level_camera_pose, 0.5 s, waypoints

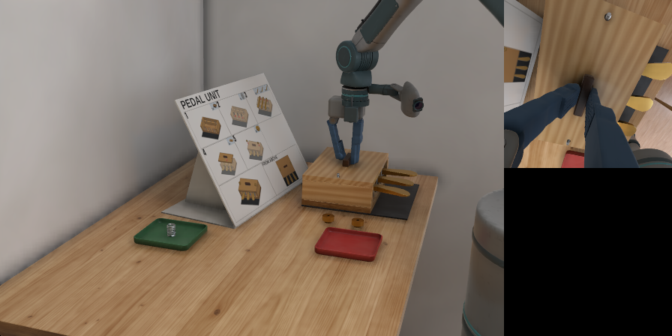R 251 467 1596, 1 100 0, 95 -1 -32, 15. Base. Camera 561, 1 30 95, 100 -2 0
R563617649501600500595499468015 B500500500

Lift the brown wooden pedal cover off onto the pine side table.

R563612649501600500595499468008
